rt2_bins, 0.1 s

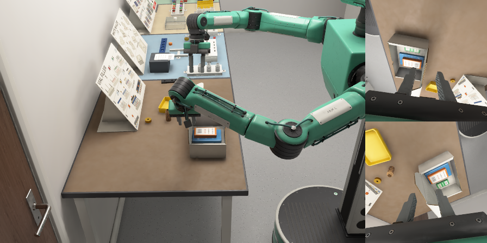R 692 -132 261, 2 37 -93, -95 28 9, 40. L 728 224 232, -3 -43 -90, 100 -2 -2, 40. Base. Camera 657 1409 1075, 6 -81 -58, -100 -4 -5

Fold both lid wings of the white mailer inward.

0 135 129 121 131 125 142 162 128 128 128 128 128 128 162 128 128 128
